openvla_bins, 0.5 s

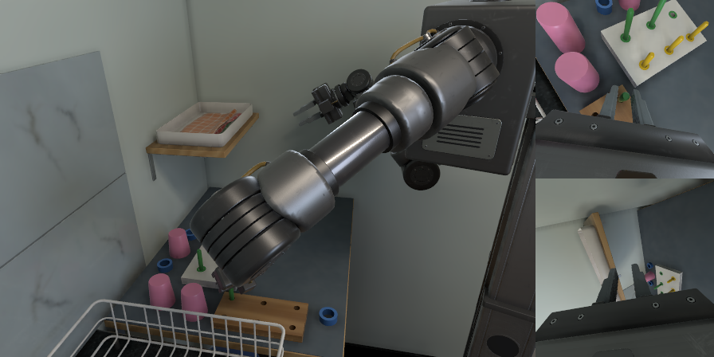R 101 -190 1203, -83 39 41, 51 81 27, 25. L -89 251 921, -30 50 81, 84 -27 47, 24. Base. Camera 1531, -3 -90 -44

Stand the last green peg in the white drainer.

128 128 128 128 128 128 58 128 122 126 128 128 128 0 128 128 128
